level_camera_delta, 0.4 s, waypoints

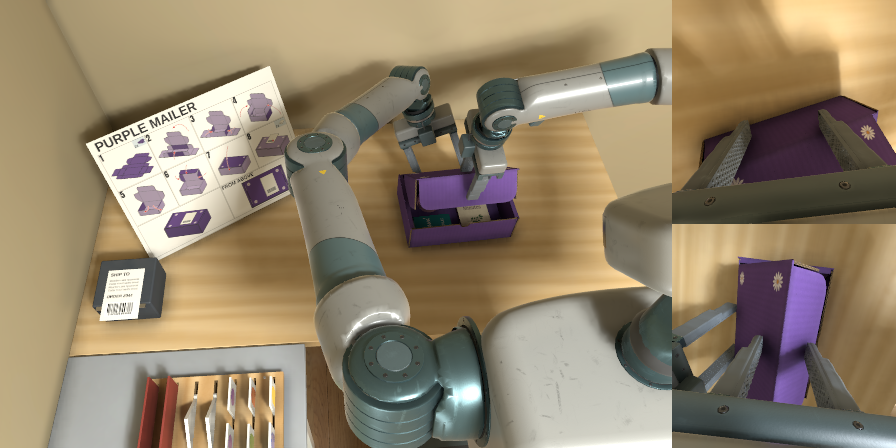R 250 916 720, -1 99 16, 9 16 -98, 56. L 216 1023 837, 36 92 -14, 93 -35 9, 90. Base. Camera 1081, -3 83 56, 100 3 0

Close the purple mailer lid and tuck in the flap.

R501535489530500503488 L500500499500501500500 B500500500
